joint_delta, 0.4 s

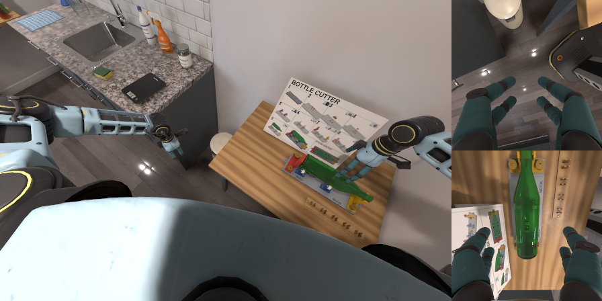R joints 52 79 -68 106 78 -77 -129, 415 -394 215, -1 -1 -100, -91 41 0, 112, tips 19 -64 131, 19 64 131, -19 64 131, -19 -64 131. L joints 70 64 -115 100 -111 50 -89, 384 326 72, 0 0 -100, -71 -71 0, 33, tips 19 25 131, 19 -25 131, -19 -25 131, -19 25 131. Torso joints 885. Base. Camera 114 13 744, 44 10 -89, 22 -98 0

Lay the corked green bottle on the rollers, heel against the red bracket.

done
